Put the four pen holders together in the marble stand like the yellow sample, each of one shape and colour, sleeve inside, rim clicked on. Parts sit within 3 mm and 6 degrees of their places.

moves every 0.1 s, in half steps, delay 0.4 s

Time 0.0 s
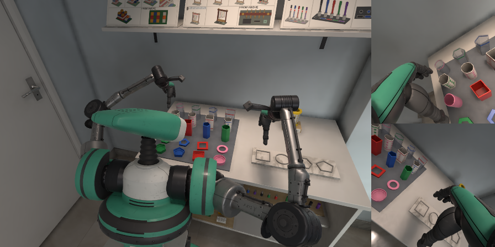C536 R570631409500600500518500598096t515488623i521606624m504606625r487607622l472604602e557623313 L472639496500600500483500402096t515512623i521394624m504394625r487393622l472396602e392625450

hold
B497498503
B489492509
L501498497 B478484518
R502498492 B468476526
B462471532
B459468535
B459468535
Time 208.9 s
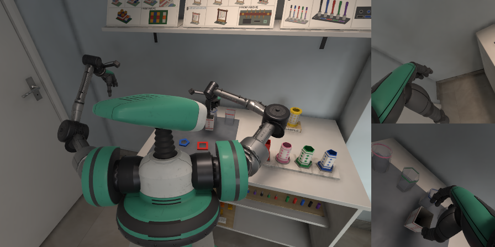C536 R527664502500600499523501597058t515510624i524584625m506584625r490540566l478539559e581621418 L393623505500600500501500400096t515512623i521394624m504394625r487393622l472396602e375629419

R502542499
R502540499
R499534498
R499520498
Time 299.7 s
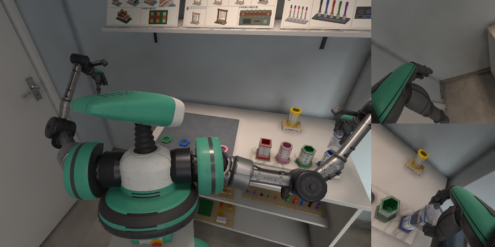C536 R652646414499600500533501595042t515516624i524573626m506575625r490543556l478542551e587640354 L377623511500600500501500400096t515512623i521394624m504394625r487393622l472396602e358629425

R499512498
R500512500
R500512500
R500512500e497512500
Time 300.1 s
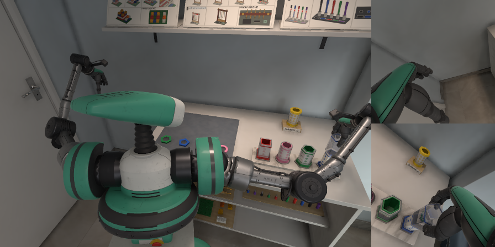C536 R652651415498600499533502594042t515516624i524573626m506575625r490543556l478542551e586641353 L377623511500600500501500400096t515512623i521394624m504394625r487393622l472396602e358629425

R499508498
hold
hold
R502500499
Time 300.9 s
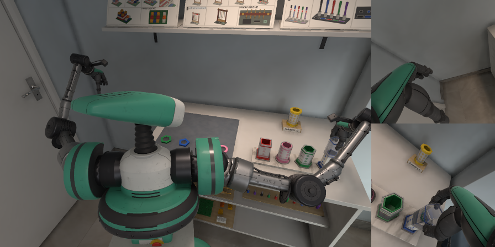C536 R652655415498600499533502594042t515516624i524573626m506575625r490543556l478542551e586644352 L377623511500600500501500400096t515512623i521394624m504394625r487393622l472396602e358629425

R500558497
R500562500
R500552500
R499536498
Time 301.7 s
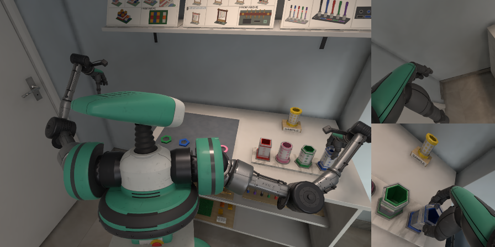C536 R652669415497600499533502594042t515516624i524573626m506575625r490543556l478542551e584648348 L377623511500600500501500400096t515512623i521394624m504394625r487393622l472396602e358629425

Rt499499500i500502500m500502500
Rt499498500i500502500m500502500
Rt500498500i500502500m500502500
Rt500495500i500507500m500505500r500499501l500499501
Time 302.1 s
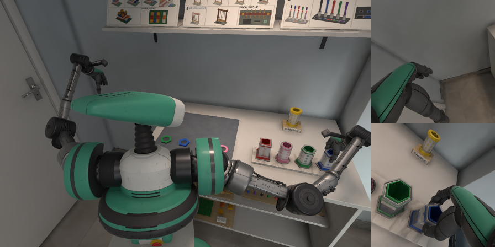C536 R652673415497600499533502594044t516516625i524573626m506575625r490543556l478542551e583649347 L377623511500600500501500400096t515512623i521394624m504394625r487393622l472396602e358629425

Rt500497500i500508500m500505500r500499504l501498503
Ri500506500l501498505
Rr500499507l500500504
R498496501r500499505l500500503
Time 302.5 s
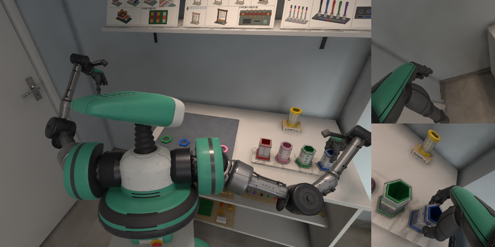C536 R652673415498600499533502594048t515513625i524576626m506578625r490543556l478541551e583649346 L377623511500600500501500400096t515512623i521394624m504394625r487393622l472396602e358629425

R494478502r500499505
R488456504t500501500r500500502l500500502e504496509
R482434506r500500502
R477424510l500500502
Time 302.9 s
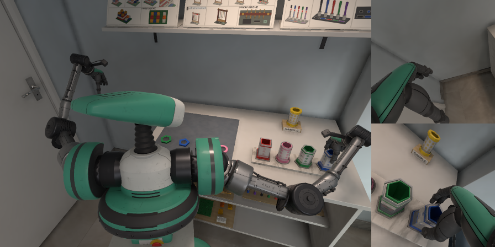C536 R652672415498600499533502594057t515511625i524583626m506582625r490541562l478540556e583649346 L377623511500600500501500400096t515512623i521394624m504394625r487393622l472396602e358629425

R465436514
R450456520
R424478529
R405494537t500497500i500503500m500504500l501499501e490522483
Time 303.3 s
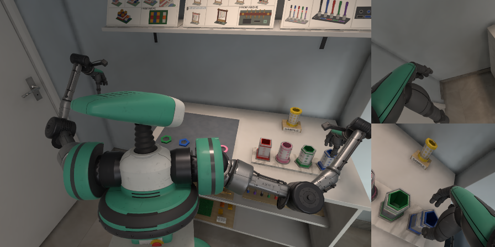C536 R649662416498600499533501594056t515511625i524583626m506582625r490541566l478540558e584648348 L377623511500600500501500400096t515512623i521394624m504394625r487393622l472396602e358629425

R394504542t500496500
R392510543
R392514543
R392514543e494510492
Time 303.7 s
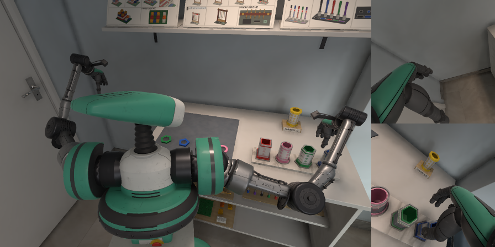C536 R637654421498600499533502594056t515511625i524583626m506582625r490540566l478540559e584647347 L377623511500600500501500400096t515512623i521394624m504394625r487393622l472396602e358629425

R392514543e498506501
R391512545e502502506
R390512543e506494508
R391510542e510490520
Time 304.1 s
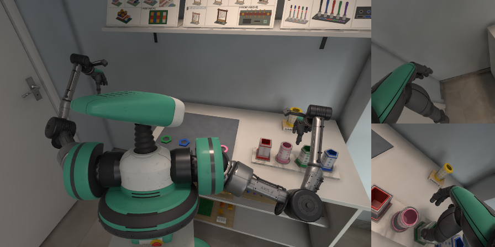C536 R615656431499600499533502594063t515508625i524586626m506586625r490540566l479539560e581650342 L377623511500600500501500400096t515512623i521394624m504394625r487393622l472396602e358629425

R393512541e514486525
R392510543e518476537
R392514543500498500500e520472543
R392512543e521468554
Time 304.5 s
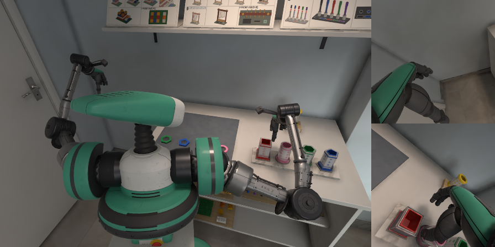C536 R592659440499600499533502594063t515508625i524586626m506586625r490540566l479539560e581650343 L377623511500600500501500400096t515512623i521394624m504394625r487393622l472396602e358629425

R393510541e519462568
R393514541
R392512543
R392512543
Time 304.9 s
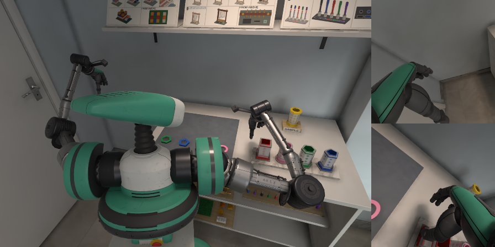C536 R570661450499600499533501594063t515508625i524586626m506586625r490540566l479539560e585646351 L377623512500600500501500400096t515512623i521394624m504394625r487393622l472396602e358629425

R391512542
R391512542
R391512542e472448616
R394512542e459448616
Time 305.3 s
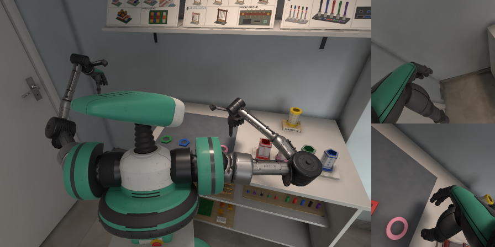C536 R548664459499600499533501594063t515508625i524586626m506586625r490540566l479539560e589637367 L377623512500600500501500400096t515512623i521394624m504394625r487393622l472396602e358629425

R394510542e445452609
R393512541e435458606
R391516542e427466603
R396524541e419476591
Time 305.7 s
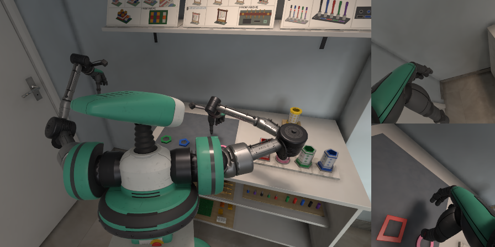C536 R525666469500600499533501594063t515508625i524586626m506586625r490540566l479539560e586625391 L377623512500600500501500400096t515512623i521394624m504394625r487393622l472396602e358629425

R412542533e431498575
R435554524e442510556
R464560512
R486546505
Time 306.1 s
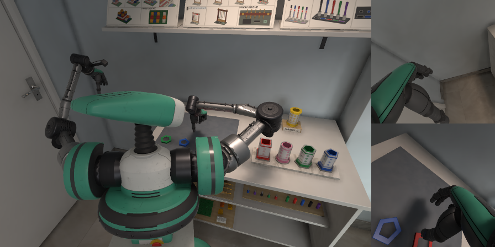C536 R503670478500600499533501594063t515508625i524586626m506586625r490540566l479539560e573616414 L377623512500600500501500400096t515512623i521394624m504394625r487393622l472396602e358629425

R500526500
hold
R502500499502500499500
hold
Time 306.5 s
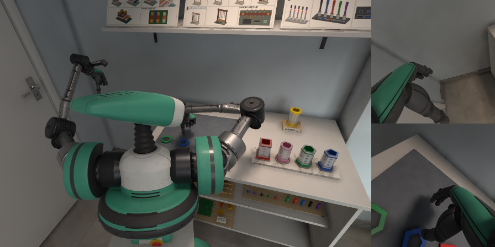C536 R491681483500600499533501594063t515508625i524586626m506586625r490540566l479539560e561617426 L377623512500600500501500400096t515512623i521394624m504394625r487393622l472396602e358629425

hold
B499500500
B491504499
B478509498
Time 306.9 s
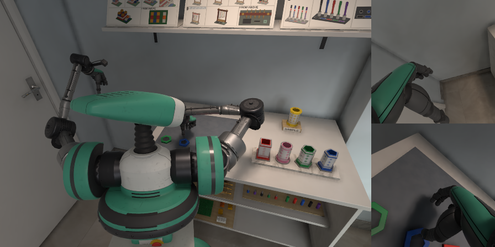C536 R491683483500600500533500594063t515508625i524586626m506586625r490540566l479539560e561619427 L377623511500600500501500400096t515512623i521394624m504394625r487393622l472396602e358629425

R498494494 B466514497
B464515498
B472512498
hold
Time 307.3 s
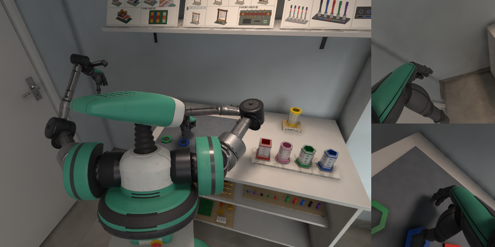C536 R491684482500600499533501594063t515508625i524586626m506586625r490540566l479539560e560619426 L377624511500600499501499400096t515512623i521394624m504394625r487393622l472396602e358629424

hold
hold
hold
hold
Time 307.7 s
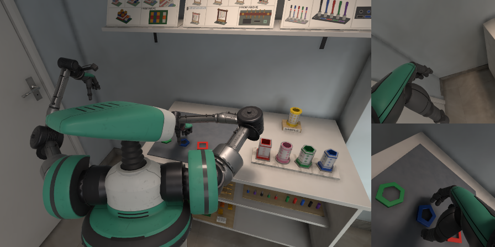C536 R486681466500600501534499594063t515508625i524586626m506586625r490540566l479539560e555618412 L371622495500600501500501400096t515512623i521394624m504394625r487393622l472396602e353629411

hold
hold
hold
hold
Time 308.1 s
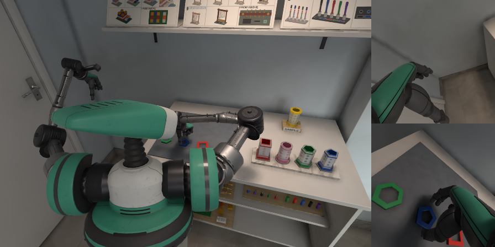C536 R487683469500600500534500594063t515508625i524586626m506586625r490540566l479539560e556619412 L373623498500600500500500400096t515512623i521394624m504394625r487393622l472396602e353629412

hold
R502500499
R505514504500502500500
R508528507
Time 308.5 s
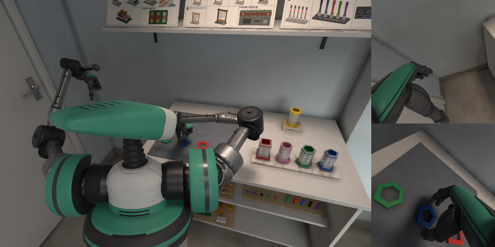C536 R487683468500600500534500594063t515508625i524586626m506586625r490540566l479539560e555619411 L372623498500600500500500400096t515512623i521394624m504394625r487393622l472396602e353629411

R505534506500502500500
R501530502
R500518500
hold
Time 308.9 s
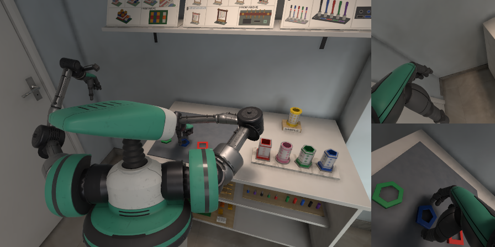C536 R487685469500600500535500594063t515508625i524586626m506586625r490540566l479539560e555619411 L372623497500600500500500400096t515512623i521394624m504394625r487393622l472396602e353629411

Ri500501499
Rt500502500i500499499m500497500
Rt500508500i500494500m500495500
Rt500510500
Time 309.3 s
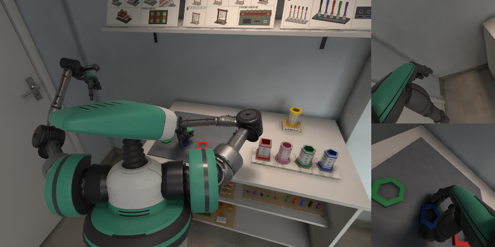C536 R488689469500600500535500594063t515508625i524585626m506586625r490540566l479539560e555622412 L372623497500600500500500400096t515512623i521394624m504394625r487393622l472396602e353629411

Rt500504500i500495500m500495500
Rt500503500i500495500m500495500
Rt500503500m500495500
Rt500499500i499500500
Rt501501500i500499500m501500500
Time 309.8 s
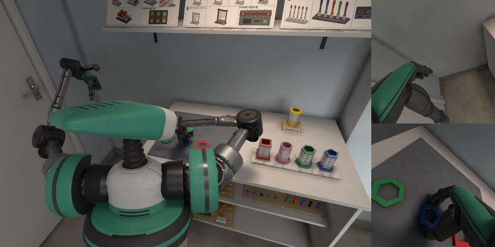C536 R488689469500600500535499594055t515512625i524582626m506584625r490540566l479539560e555622412 L372623497500600500500500400096t515512623i521394624m504394625r487393622l472396602e353629411

Rt501513498i499494499m500495499r500500498l500501498
Rt502525495i499488498m500490497r500500497l501500497
Rt502533492i498483497m500485496
Rt502530493r500500497l501500497
R499500498t502531492i498481496m500483496r500500497
R499492498t502529493i498482497m500484496l500500497
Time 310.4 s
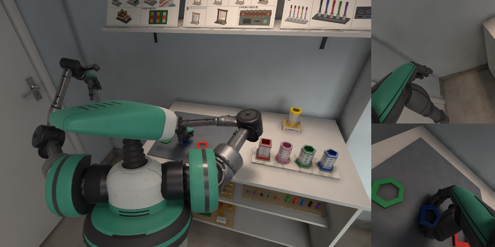C536 R488689469500600500535500594051t515513625i524579626m506580625r490540566l479539559e555622412 L372623497500600500500500400096t515512623i521394624m504394625r487393622l472396602e353629411

R499480498t502527494i498483497m500485497r500500497l500500498
R502472499t502524495i498487498m501488498l500500498
R502472499t502520496i498489498m501490498r500501497l500501498
Rt501515498i498491499m501492499r500501497
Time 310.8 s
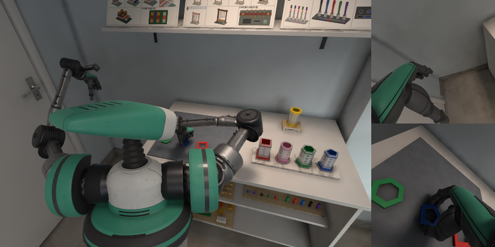C536 R488689469500600500535500594047t515516624i524578625m506580625r490540562l479539556e555622412 L372623497500600500500500400096t515512623i521394624m504394625r487393622l472396602e353629411

R500494500t501512498i498493499m501493498l500501498
Rt501512499m500494499r500501498l500501499
Rt501514498l500501499
Rt502520497i499490499m500491498r499502499
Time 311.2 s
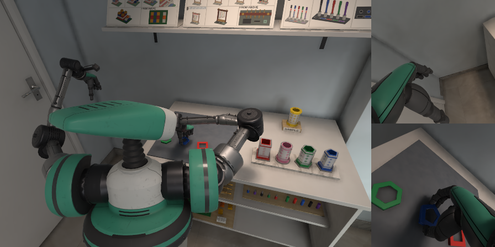C536 R488685469500600500535500594048t515515624i525577625m506579625r490540559l479539553e556620412 L372623497500600500500500400096t515512623i521394624m504394625r487393622l472396602e353629411

R508496501t502525495i499488498m500489497l500501500
R522496503t502526495i499487498m500488497e513494487
R540494507e529496475
R553492507t502524496i498487498e536498468
R564492509t502522496i498488498m501489498
